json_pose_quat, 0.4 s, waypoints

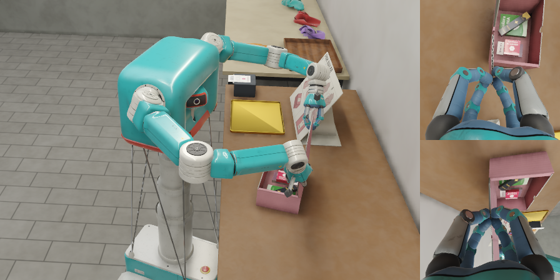R 551 -173 204, 6 58 -81, -68 62 39, 4, tips 0 -8 123, 9 0 122, 0 9 123, -7 0 116. L 522 163 202, 13 -58 -81, -58 -71 41, 5, tips 0 12 123, 4 0 113, 0 -6 124, -13 0 123. Base. Camera 707 -1413 1174, -30 77 -56, 93 37 2
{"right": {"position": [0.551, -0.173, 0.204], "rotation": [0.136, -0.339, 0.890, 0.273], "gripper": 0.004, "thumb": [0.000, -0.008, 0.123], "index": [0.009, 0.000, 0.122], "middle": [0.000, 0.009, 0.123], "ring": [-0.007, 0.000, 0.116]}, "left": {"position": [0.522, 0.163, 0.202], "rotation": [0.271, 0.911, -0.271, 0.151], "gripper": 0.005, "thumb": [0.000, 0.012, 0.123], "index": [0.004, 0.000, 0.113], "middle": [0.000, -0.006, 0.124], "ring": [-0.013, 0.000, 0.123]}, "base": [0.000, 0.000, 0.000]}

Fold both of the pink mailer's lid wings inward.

{"right": {"position": [0.525, -0.166, 0.190], "rotation": [0.185, -0.158, 0.938, 0.245], "gripper": 0.000, "thumb": [0.000, 0.002, 0.118], "index": [-0.003, 0.000, 0.115], "middle": [0.000, -0.004, 0.115], "ring": [-0.004, 0.000, 0.118]}, "left": {"position": [0.498, 0.151, 0.190], "rotation": [0.235, 0.948, -0.084, 0.197], "gripper": 0.000, "thumb": [0.000, 0.003, 0.119], "index": [0.006, 0.000, 0.118], "middle": [0.000, 0.009, 0.115], "ring": [0.000, 0.000, 0.116]}}
